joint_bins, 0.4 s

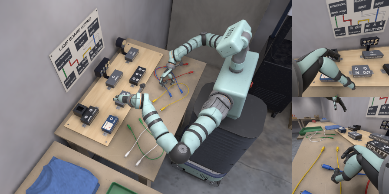R joints 57 44 -56 112 99 -52 48, 382 40 924, -51 48 -71, 69 72 0, 22, tips 13 15 90, 14 63 91, 5 37 62. L joints 35 95 -15 116 94 -61 94, 517 332 1080, 23 -52 -82, -91 -41 0, 81, tips 13 10 103, 18 -89 104, 3 -89 105. Torso joints 232. Base. Camera 91 931 2120, 26 -51 -82, -89 -45 0

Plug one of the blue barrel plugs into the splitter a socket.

124 125 125 127 121 131 128 75 128 126 129 128 129 129 128 128 128 128 128 128 128 128 128 128 255 128 128 128 128 128 128 128 128 128 128 128 128 128
